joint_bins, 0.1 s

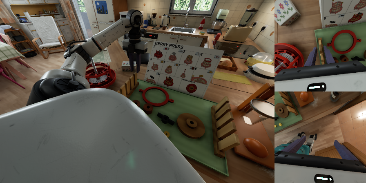R joints -12 130 47 106 137 -102 43, 330 -280 347, 0 0 -100, 0 -100 0, 128. L joints 48 79 -25 93 -97 114 39, 385 528 152, 0 0 -100, 52 -86 -1, 32. Torso joints 398. Base. Head 58 44. Camera 114 70 471, 38 61 -69, 85 -53 0

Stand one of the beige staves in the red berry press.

128 128 128 128 128 128 128 255 121 131 127 129 130 120 128 57 128 128 128 128 128 128
